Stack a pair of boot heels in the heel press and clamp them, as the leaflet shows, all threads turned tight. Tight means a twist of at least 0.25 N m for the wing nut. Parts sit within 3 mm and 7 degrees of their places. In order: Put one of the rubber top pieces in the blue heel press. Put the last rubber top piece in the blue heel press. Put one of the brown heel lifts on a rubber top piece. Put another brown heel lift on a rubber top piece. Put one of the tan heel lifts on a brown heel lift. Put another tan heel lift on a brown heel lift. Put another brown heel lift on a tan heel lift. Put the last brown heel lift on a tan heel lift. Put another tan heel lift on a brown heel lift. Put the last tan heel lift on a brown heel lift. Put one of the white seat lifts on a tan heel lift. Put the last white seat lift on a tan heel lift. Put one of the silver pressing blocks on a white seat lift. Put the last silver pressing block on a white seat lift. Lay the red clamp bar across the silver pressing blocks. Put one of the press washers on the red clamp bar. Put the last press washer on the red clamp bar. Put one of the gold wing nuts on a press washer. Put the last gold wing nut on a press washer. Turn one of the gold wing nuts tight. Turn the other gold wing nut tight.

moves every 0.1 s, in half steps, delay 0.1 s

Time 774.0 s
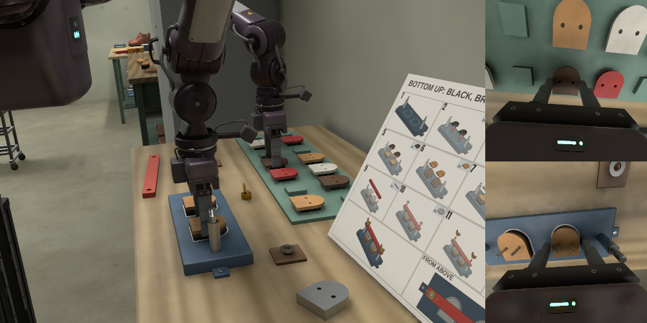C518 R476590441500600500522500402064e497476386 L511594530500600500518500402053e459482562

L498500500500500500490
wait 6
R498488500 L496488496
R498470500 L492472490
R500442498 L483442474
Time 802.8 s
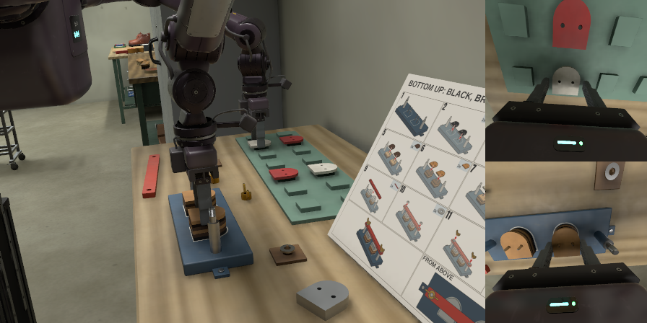C518 R476587441500600500522500402053e496480381 L503594572500600500517500402067e439486576

hold
L498496498500500500460
L498498498500500500490
L498498498500500500490
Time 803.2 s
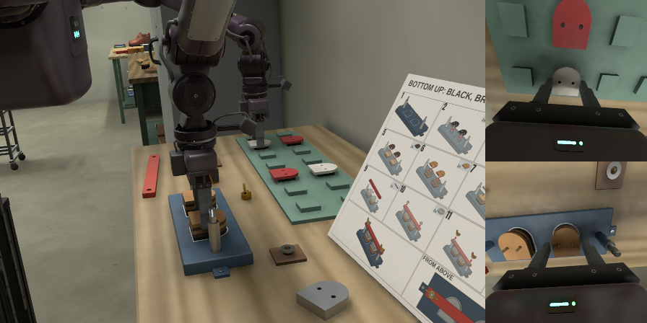C518 R476587441500600500522500402064e496480381 L503595572499600500517500402053e440486576

L498498498500500500490
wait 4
R498486498 L496482494
R500468496 L494462486
R502440490e490458478 L487434462
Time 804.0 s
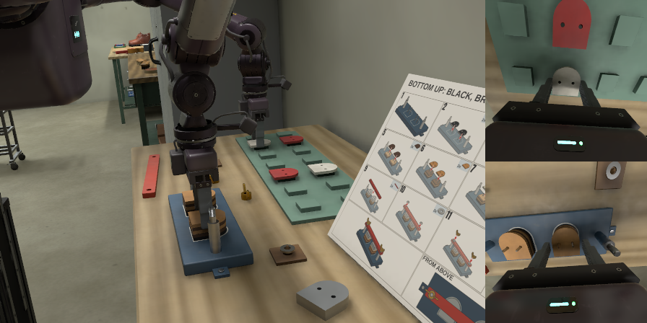C518 R476586441500600500522500402064e496480381 L503593572499600500517500402053e439486576

R504416480e481442464 L477412434500498500500
R519414456e467446433 L470412405
R533430429e452460407 L462432385
R548458407 L462460375
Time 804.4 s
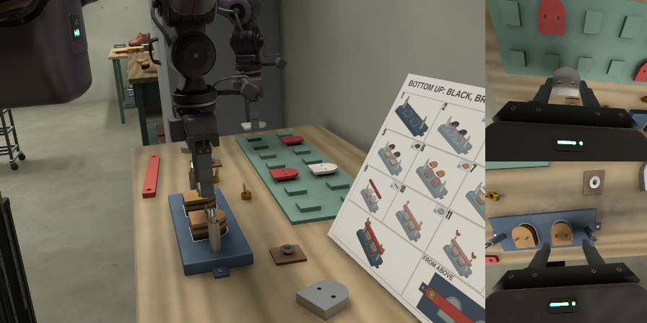C518 R479570436500600500522500402064e491469371 L499577559500600500518500402053e433480578

R556486395 L461488373500498502500
R558498389 L462500375500498500500
R556500393 L460500377e553494473
R548500405 L458498377500498500500e565492463
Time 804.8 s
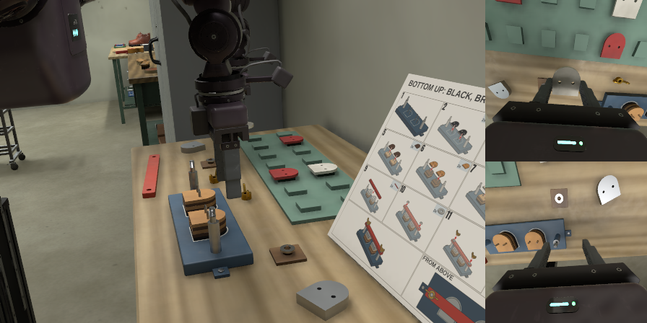C518 R491565414500600500522501402064e476469347 L491572531500600500519500402053e438479576

R538498419 L458498377e577496450
R525498448 L460500377e581488440
R513500474 L460500377e584478426
L460500379498498500500e582488414
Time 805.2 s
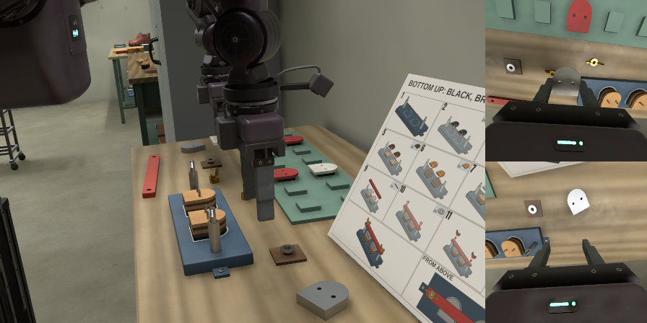C518 R500565397500600501522501402064e465473336 L482572504500600501520501402053e454476566

R500498500 L462500379e578502404
L462500387e568504401
L466500401e552486401
R496498502 L473510429e534490423
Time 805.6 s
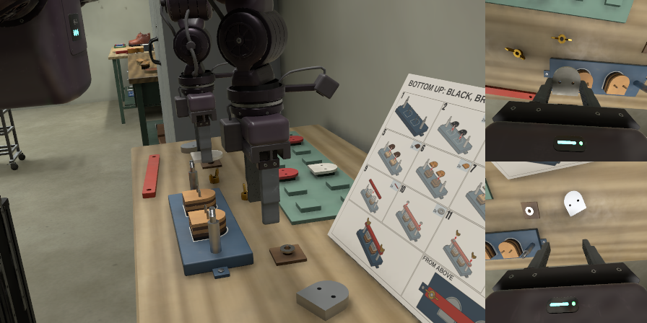C518 R501565396500600500522500402064e464473336 L474572477500600501521501402053e471475544

L485522460500498500500e521508454
L492526486
L498524500
hold
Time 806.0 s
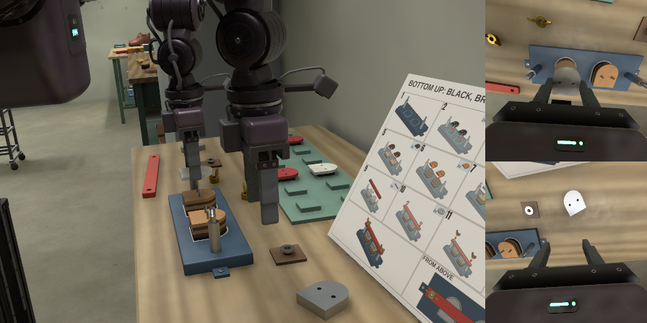C518 R500565395500600500522500402064e465473336 L471576466500600501522501402053e477475532

L498502502
hold
hold
hold
